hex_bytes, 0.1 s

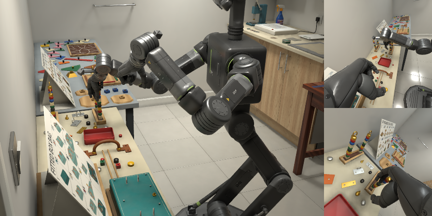R -320 655 1598, 0 100 1, -51 -1 86, 43, tips 15 18 124, 24 76 125, 6 76 125, -10 40 66, -21 39 60. L -88 452 1235, 23 92 32, 84 -3 -54, 29, tips 15 -16 124, 15 -78 125, 6 -44 74, -10 -41 66, -22 -39 59. Base. Camera 826, 0 41 91, 100 -1 0

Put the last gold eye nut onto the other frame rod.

7FE80093B8077F57C28E9800800800800800800800800800800800800800800800800800800800800800B14800800800800800800800800800800800800800800800800800800
